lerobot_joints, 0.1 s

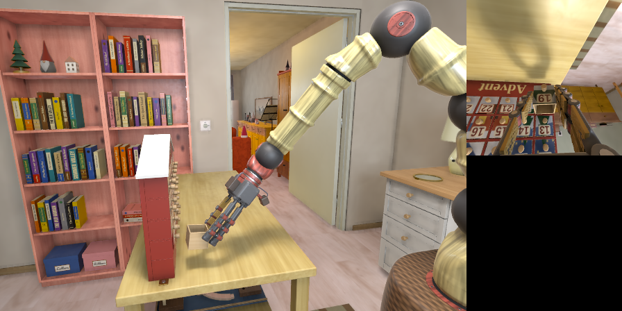R joints 40 10 24 107 78 32 -116, 596 -284 102, 67 10 -73, -16 99 0, 49. Torso joints 61. Base. Camera 650 369 448, -19 -96 -19, -98 20 -2
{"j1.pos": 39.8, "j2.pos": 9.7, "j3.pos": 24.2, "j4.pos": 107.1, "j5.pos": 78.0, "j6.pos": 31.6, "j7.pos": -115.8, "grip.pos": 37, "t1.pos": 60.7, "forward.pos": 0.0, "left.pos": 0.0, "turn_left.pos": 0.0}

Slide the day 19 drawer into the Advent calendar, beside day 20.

{"j1.pos": 38.6, "j2.pos": 10.4, "j3.pos": 24.2, "j4.pos": 106.4, "j5.pos": 78.9, "j6.pos": 30.8, "j7.pos": -115.6, "grip.pos": 33, "t1.pos": 60.9, "forward.pos": 0.0, "left.pos": 0.2, "turn_left.pos": 0.0}
